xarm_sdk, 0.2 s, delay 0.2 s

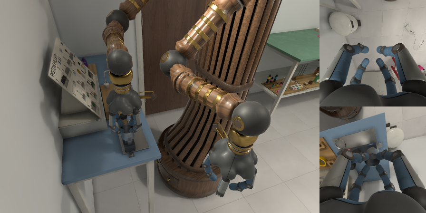R 595 176 943, 1 0 -100, 94 35 1, 37, tips 0 -28 179, 29 -2 179, -1 28 179, -29 2 178. L 415 546 925, -1 -2 -100, -86 -50 2, 40, tips 0 30 179, 30 0 179, 0 -30 179, -30 0 179. Base. Camera 775 732 1514, -40 -66 -63, -86 51 2
right.set_servo_cartesian([595.2, 176.4, 943.4, 179.4, 0.5, 110.4])
right.set_gripper_position(161)
right.move_thumb(0.0, -28.4, 178.6)
right.move_index(28.7, -1.8, 178.6)
right.move_middle(-0.5, 28.3, 179.0)
right.move_ring(-28.8, 1.7, 178.3)
left.set_servo_cartesian([415.2, 546.0, 924.6, 178.8, -0.4, -59.7])
left.set_gripper_position(173)
left.move_thumb(0.0, 29.7, 178.9)
left.move_index(29.6, 0.1, 178.5)
left.move_middle(0.0, -29.6, 178.5)
left.move_ring(-29.7, 0.1, 178.5)
base.move(0.0, 0.0, 0.0)

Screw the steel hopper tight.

right.set_servo_cartesian([593.9, 174.8, 932.0, 180.0, 0.3, 61.8])
right.set_gripper_position(167)
right.move_thumb(0.0, -28.3, 178.6)
right.move_index(23.4, 0.7, 176.8)
right.move_middle(-0.3, 29.3, 178.9)
right.move_ring(-34.7, 1.2, 181.9)
left.set_servo_cartesian([415.7, 545.9, 924.2, 178.7, -0.4, -59.7])
left.set_gripper_position(175)
left.move_thumb(0.0, 30.0, 179.0)
left.move_index(30.0, 0.0, 178.7)
left.move_middle(0.0, -29.9, 178.7)
left.move_ring(-30.0, 0.0, 178.7)
